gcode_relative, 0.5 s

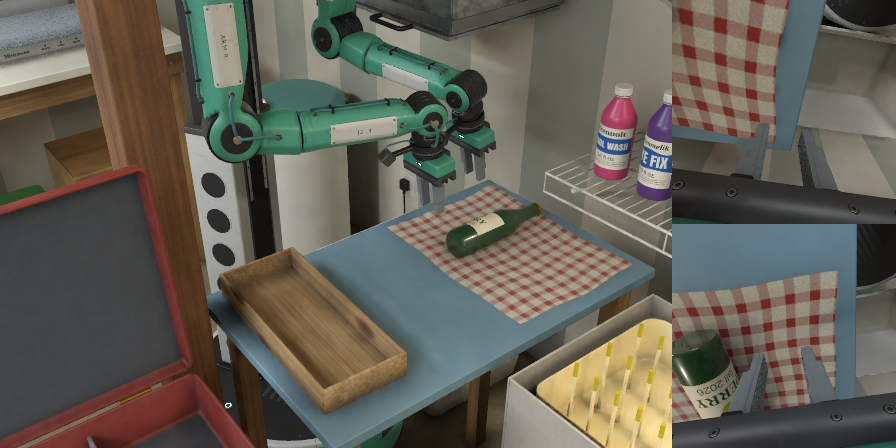R 381 -27 871, 6 8 -99, -86 50 -1, 34. L 409 177 851, 9 17 -98, -85 52 1, 30. Base. Camera 846 -1329 1690, -40 75 -53, 90 44 -5

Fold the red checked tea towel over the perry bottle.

T1 G91 G1 X-49.7 Y6.6 Z-28.0 A4.7 B-1.7 C-1.1 S30.5
T2 G91 G1 X26.0 Y-15.7 Z-9.0
